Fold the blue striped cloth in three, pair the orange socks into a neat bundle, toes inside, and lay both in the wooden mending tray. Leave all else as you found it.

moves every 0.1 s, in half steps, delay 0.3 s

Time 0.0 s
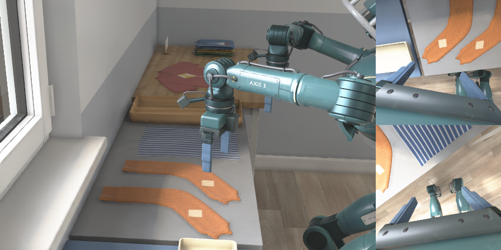C522 R570633626499600500540500592110e600591694 L522637529500600501540499592110e584581487

hold
B502498502
B508494508
B516488516
B524482524
B531477531
B536473537
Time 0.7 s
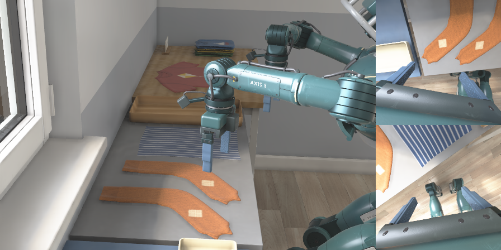C522 R567633628499600500538500593110e596591696 L521637529500600501538499593110e584581489

B540470541
B543468543
B544467544
B543468544
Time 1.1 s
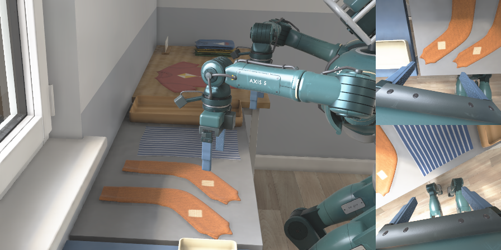C522 R555633635499600500527500596110e575591706 L520637532500600501528499596110e587581498

B542470542
B538472539
B533475534
B527479528
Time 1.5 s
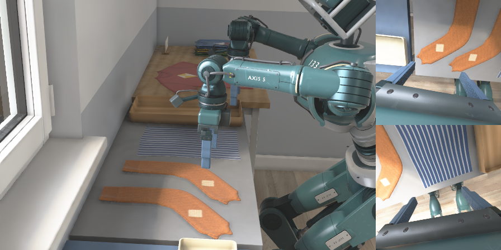C522 R538633642499600500514500599110e549591715 L517636535500600501514499599110e588581511

B520485521
B512491513
B505496505
hold
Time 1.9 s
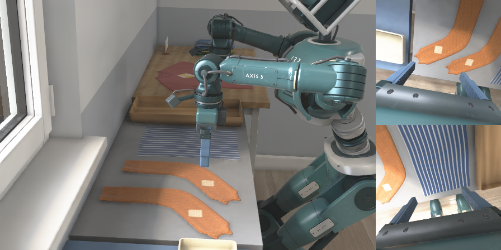C522 R526633645499600500505500600110e531591719 L515637537500600501505499600110e588581519

hold
hold
hold
hold
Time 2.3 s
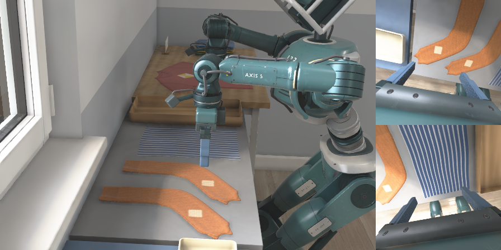C522 R525633645499600500504500600110e529591719 L515637537500600501505499600110e588581520

L502502500
L504506500502500500500
L506510501504500500500
L510516503506500499500
L514522505508500499500e511522491
L515528510510502499500e513528489
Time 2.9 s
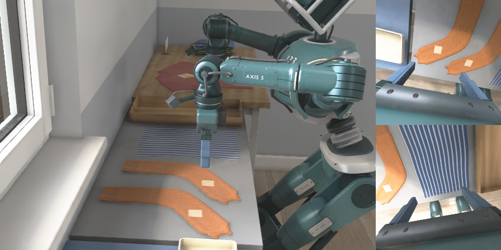C522 R525633645499600500504500600110e529591719 L516638537500600502505498600110e589583519

L514532516512504499500
L516536524514506499500
L515540534516508500500e509554487
L511542545518510500500e503560488
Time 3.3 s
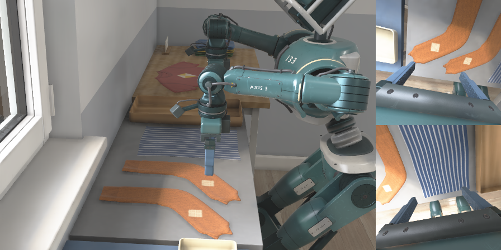C522 R525633645499600500504500600110e529591719 L519644539501599510506490599110e591589517

L510544559520514500500e493566491
L507542571520518500500e486566495
L505538585520524502500e478568500
L504532597520528502500e466570502
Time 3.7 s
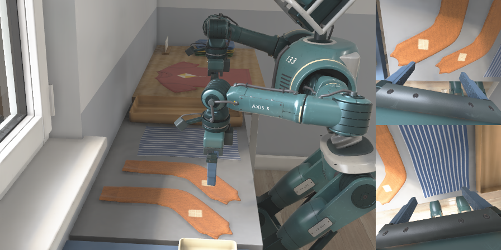C522 R525633645499600500504500600110e529591719 L521653550502597524514476596110e592602514

L503522605520532504500e459560508
L504514617517538506500e444554514
L509508622515540506500e435550521
L514500620513542507500e429538527
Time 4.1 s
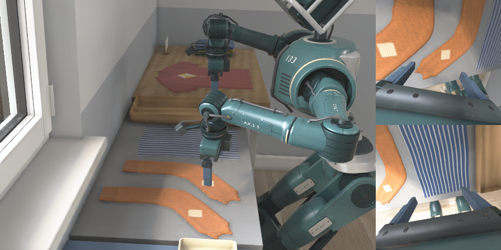C522 R525633645499600500504500600110e529591719 L523660571507593537535463586110e585617515

L522494617509546509500e424524530
L529490610505548513500e422512536
L534488600501548514500e421500540
L539490589497548514500e421488544
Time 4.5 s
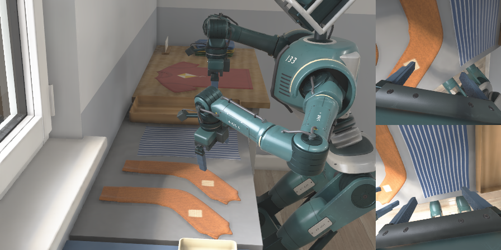C522 R525633645499600500504500600110e529592719 L526660597515590541563459566110e569626521

L542490575495546514500e427478545
L544492561491544513500e431470549
L543496549488544515500e436460550
L541500534486542515500e445454549
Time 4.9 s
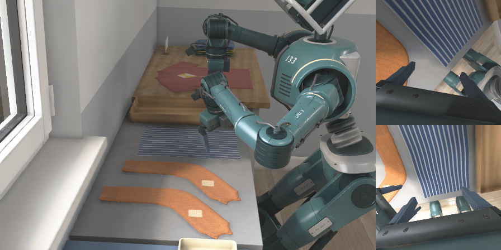C522 R525633645499600500504500600110e529591719 L535658617519593532586468539110e551624531

L538502522484538514500e453454547
L533504513482532514500e459452546
L526506505485528512500e472448539
L514508501487520513500e478456534
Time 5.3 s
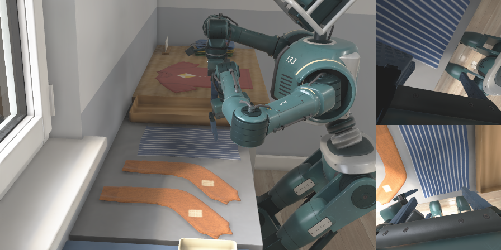C522 R525633645499600500504500600110e529592719 L544658625516597516598482512110e538614541

L502506502490512515500e485458527
L496506502495506514500
L496506502495504512500e492476515
L496502502497504508500
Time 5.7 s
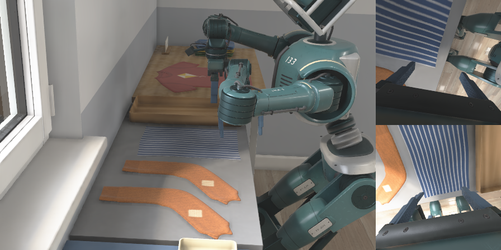C522 R525632645499600500504500600110e529591719 L547659625507600503600493497110e533603549

L498500502497502506500e497482508
hold
L500500500
hold
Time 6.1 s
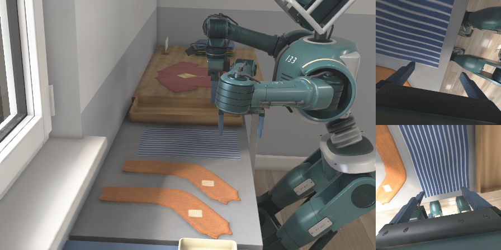C522 R525633645499600500504500600110e529592719 L546660626500600500600500495110e532599552

hold
R507508525500512500460 L500502500500500500460
R517518552500526500460 L500502500500500500460
R524528577500540500460 L500504500500500500460
R531534590500552500460 L500504500500500500460
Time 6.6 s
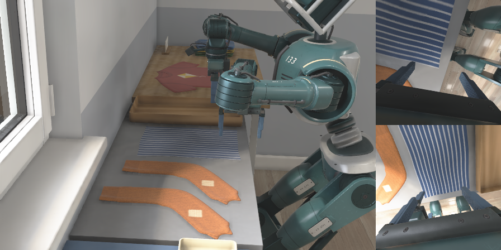C522 R525633646499600500505500600110e529592721 L546660625500600500600500495109e532599552

R535540586500562498460 L500504500500500500460
R539546572500570498462 L500504500500500500462
R539548552500574498500e530508555 L500506500
R538548536500576498500e522510537
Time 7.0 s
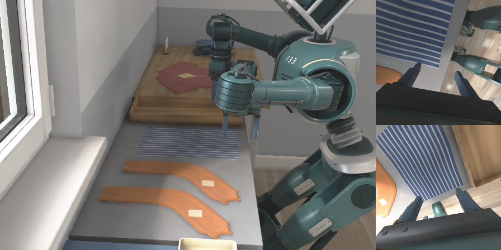C522 R531640663499600500539501592074e535596740 L546661625500600500600500495073e532600552

R538548524502574500500e513512528 L500504500
R538548518502574498500
R537544516500572498500 L500502500
R533542513500568500500 L500502500
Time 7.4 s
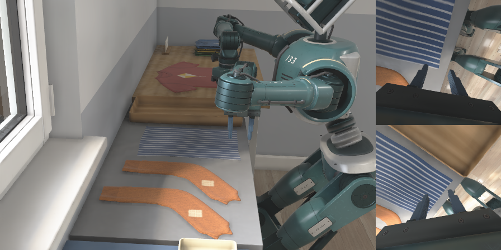C522 R540650674499600500582501557040e540598750 L546662625500600500600500495041e532600552

R527536509500554500500 L500502500
R519524506500538500500
R510512505500520498500 L500502500
hold
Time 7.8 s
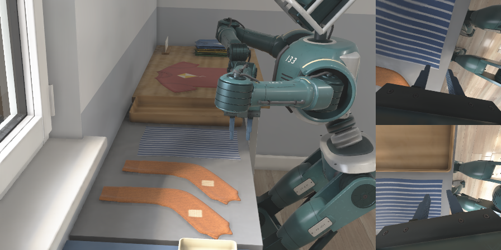C522 R547660677500600500600500508040e542602752 L546662625500600500600500495040e532600552

hold
hold
R496526498 L496526496
R492554497 L495552493500498500500
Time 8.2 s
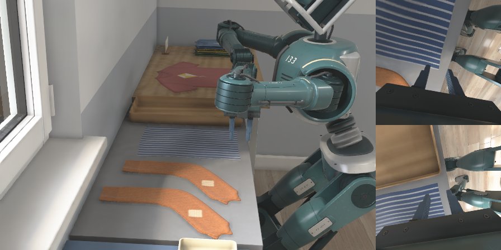C522 R549663678500600500600499495040e542603753 L546663625500600500600500495040e532601552

R490558497500498500500e494528495 L495558493
R492550499 L496550496502498500500
R496540500500498502500 L496542498
R500532500 L498532500
